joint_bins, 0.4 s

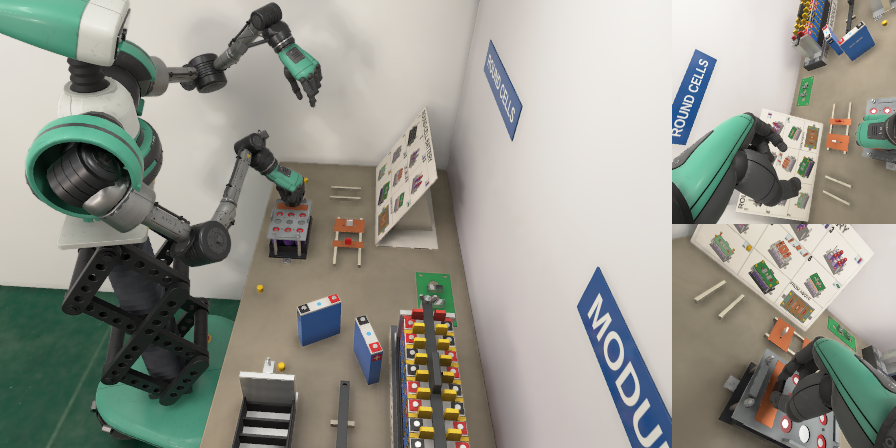R joints 37 -1 -65 91 -6 -99 77, 430 95 896, 1 0 -100, 96 -27 0, 5, tips 15 33 124, 16 61 125, 6 45 63, -10 43 56, -22 42 51. L joints 62 43 -31 111 72 -93 -16, 488 155 1189, 22 13 -97, -49 87 0, 24, tips 15 -20 125, 15 -74 126, 7 -44 74, -10 -40 66, -21 -39 59. Torso joints 337. Base. Camera 322 -1040 1785, 16 74 -65, 98 -20 1

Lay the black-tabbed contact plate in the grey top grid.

128 128 128 128 128 128 128 20 127 117 131 127 139 131 128 128 128 128 128 128 128 128 128 128 128 128 128 128 128 128 64 128 128 128 128 128 128 128 128 128 128 128 128 128 128 128 128 128 128 128
